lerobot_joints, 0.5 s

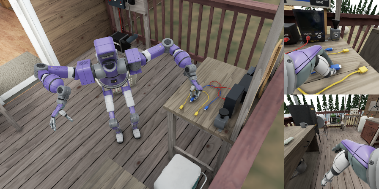R joints 49 111 -5 134 -117 72 -48, 481 -381 155, 54 20 -82, 34 -94 0, 96, tips 15 -12 123, 21 106 124, 4 106 125, -13 107 122. L joints 109 113 -88 100 114 -30 23, 418 554 24, 35 -45 -82, -79 -62 0, 3, tips 15 -33 124, 16 -60 125, 7 -44 67, -10 -41 58. Torso joints 297. Base. Camera 1438 34 1256, -69 9 -72, 23 97 -10
{"right_j1.pos": 49.4, "right_j2.pos": 111.3, "right_j3.pos": -5.1, "right_j4.pos": 133.9, "right_j5.pos": -117.2, "right_j6.pos": 71.6, "right_j7.pos": -47.7, "right_grip.pos": 100, "right_thumb_x.pos": 15.0, "right_thumb_y.pos": -12.1, "right_thumb_z.pos": 123.0, "right_index_x.pos": 21.1, "right_index_y.pos": 105.7, "right_index_z.pos": 124.2, "right_middle_x.pos": 4.0, "right_middle_y.pos": 106.3, "right_middle_z.pos": 125.3, "right_ring_x.pos": -12.5, "right_ring_y.pos": 106.7, "right_ring_z.pos": 121.6, "left_j1.pos": 108.9, "left_j2.pos": 113.4, "left_j3.pos": -88.4, "left_j4.pos": 99.8, "left_j5.pos": 114.4, "left_j6.pos": -29.6, "left_j7.pos": 22.9, "left_grip.pos": 3, "left_thumb_x.pos": 15.5, "left_thumb_y.pos": -33.4, "left_thumb_z.pos": 123.6, "left_index_x.pos": 15.7, "left_index_y.pos": -59.5, "left_index_z.pos": 124.9, "left_middle_x.pos": 6.7, "left_middle_y.pos": -43.9, "left_middle_z.pos": 66.6, "left_ring_x.pos": -10.0, "left_ring_y.pos": -41.1, "left_ring_z.pos": 58.1, "t1.pos": 297.5, "forward.pos": 0.0, "left.pos": 0.0, "turn_left.pos": 0.0}

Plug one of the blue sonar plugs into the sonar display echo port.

{"right_j1.pos": 49.4, "right_j2.pos": 111.3, "right_j3.pos": -5.1, "right_j4.pos": 133.9, "right_j5.pos": -117.2, "right_j6.pos": 71.6, "right_j7.pos": -47.7, "right_grip.pos": 100, "right_thumb_x.pos": 14.9, "right_thumb_y.pos": -12.0, "right_thumb_z.pos": 123.1, "right_index_x.pos": 21.1, "right_index_y.pos": 105.6, "right_index_z.pos": 124.3, "right_middle_x.pos": 3.9, "right_middle_y.pos": 106.3, "right_middle_z.pos": 125.3, "right_ring_x.pos": -12.6, "right_ring_y.pos": 106.7, "right_ring_z.pos": 121.6, "left_j1.pos": 101.1, "left_j2.pos": 114.8, "left_j3.pos": -75.8, "left_j4.pos": 103.4, "left_j5.pos": 96.3, "left_j6.pos": -31.6, "left_j7.pos": 51.4, "left_grip.pos": 0, "left_thumb_x.pos": 19.3, "left_thumb_y.pos": -66.3, "left_thumb_z.pos": 107.2, "left_index_x.pos": 22.7, "left_index_y.pos": -27.5, "left_index_z.pos": 107.4, "left_middle_x.pos": 6.7, "left_middle_y.pos": -44.9, "left_middle_z.pos": 63.5, "left_ring_x.pos": -10.0, "left_ring_y.pos": -42.5, "left_ring_z.pos": 56.3, "t1.pos": 297.5, "forward.pos": 0.1, "left.pos": 0.1, "turn_left.pos": 0.0}
